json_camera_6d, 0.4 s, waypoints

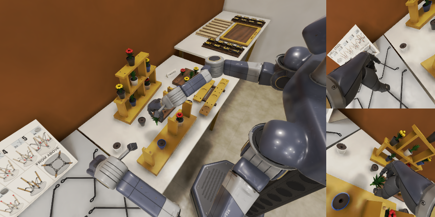R -39 46 871, 2 66 75, -79 -45 42, 30, tips 15 16 124, 15 76 125, 6 44 66, -10 41 59, -22 40 54. L -217 252 653, 2 66 75, 80 44 -41, 52, tips 15 -1 125, 15 -92 126, 7 -44 74, -10 -40 66, -21 -39 59. Base. Camera 846, -2 -67 -74
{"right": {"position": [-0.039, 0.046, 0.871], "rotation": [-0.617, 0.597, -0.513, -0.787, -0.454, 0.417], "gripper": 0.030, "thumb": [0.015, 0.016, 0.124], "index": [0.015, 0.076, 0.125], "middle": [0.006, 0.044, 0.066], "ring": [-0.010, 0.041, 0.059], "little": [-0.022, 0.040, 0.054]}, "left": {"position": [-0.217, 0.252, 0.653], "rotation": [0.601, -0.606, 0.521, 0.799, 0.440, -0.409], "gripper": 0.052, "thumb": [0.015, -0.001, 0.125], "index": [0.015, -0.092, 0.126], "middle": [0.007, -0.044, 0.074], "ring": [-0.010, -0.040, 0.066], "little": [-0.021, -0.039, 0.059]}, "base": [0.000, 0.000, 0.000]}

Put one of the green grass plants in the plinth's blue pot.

{"right": {"position": [-0.010, 0.124, 0.811], "rotation": [-0.544, 0.635, -0.549, -0.839, -0.393, 0.376], "gripper": 0.015, "thumb": [0.015, 0.021, 0.124], "index": [0.015, 0.071, 0.124], "middle": [0.006, 0.044, 0.066], "ring": [-0.010, 0.042, 0.058], "little": [-0.021, 0.040, 0.054]}, "left": {"position": [-0.256, 0.285, 0.630], "rotation": [0.612, -0.597, 0.519, 0.791, 0.447, -0.418], "gripper": 0.052, "thumb": [0.015, -0.001, 0.125], "index": [0.015, -0.092, 0.126], "middle": [0.007, -0.044, 0.074], "ring": [-0.010, -0.041, 0.065], "little": [-0.021, -0.039, 0.059]}, "base": [0.000, 0.000, 0.000]}
